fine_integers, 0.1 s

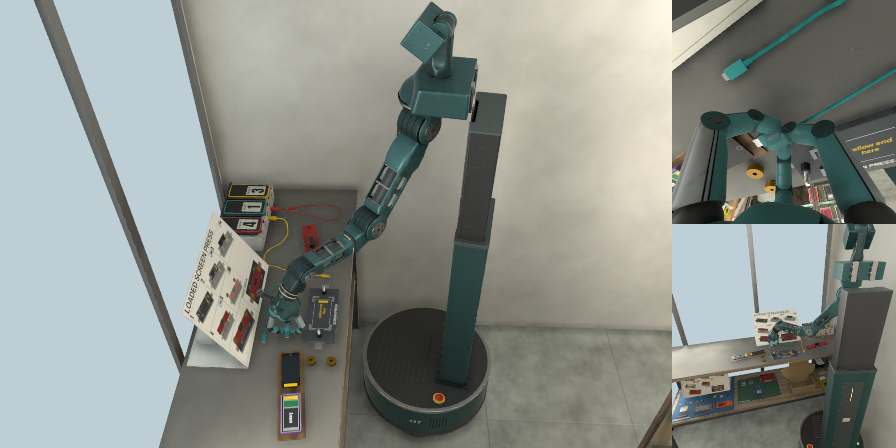R 398 447 24, -1 5 -100, -73 -68 -3, 12, tips 0 -13 135, -11 -7 126, -15 9 135. Base. Camera -140 1567 1646, 22 -69 -69, -96 -26 -5
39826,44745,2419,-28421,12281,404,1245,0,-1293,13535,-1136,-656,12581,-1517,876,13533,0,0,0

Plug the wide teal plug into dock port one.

39827,44755,2507,-28434,12295,413,0,0,-384,12896,-1182,-667,12574,-263,160,12594,2,0,0
